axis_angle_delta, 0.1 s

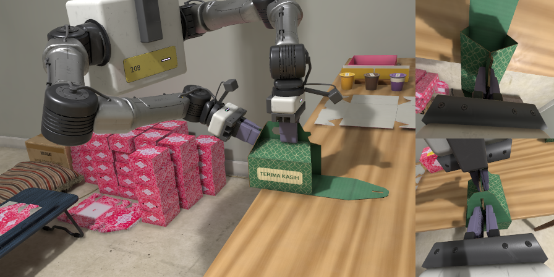R 524 -71 894, 87 26 -42, 29 -96 0, 9. L 607 -48 901, 0 0 -100, 29 -96 0, 3. Base. Camera 1110 -820 1282, -65 66 -38, 73 67 -10

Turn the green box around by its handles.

right position: 0.2 0.0 -0.2; rotation: -0.12 0.36 -0.93 0.1; gripper: 1.0
left position: -0.1 -0.1 -0.2; rotation: 0.51 -0.23 -0.83 0.1; gripper: 0.0
base: 0.0 0.0 0.0
